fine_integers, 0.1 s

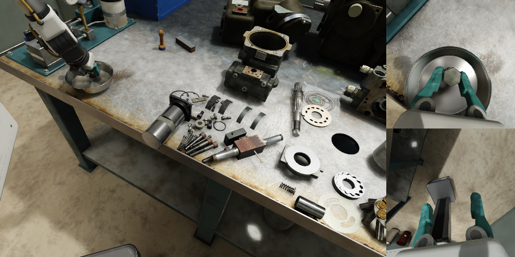R 397 -263 328, 0 0 -100, 0 -100 0, 72. L 192 605 40, 14 48 -87, 94 -33 -3, 25. Camera 324 -104 530, 21 61 -76, 96 -27 5
39734,-26334,32818,31405,2,-22,7200,19244,60514,4031,-22569,-15942,-5771,2519

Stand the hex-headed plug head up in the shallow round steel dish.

39734,-26332,32813,31415,0,-9,7200,19304,60451,3915,-22581,-15939,-5765,4723
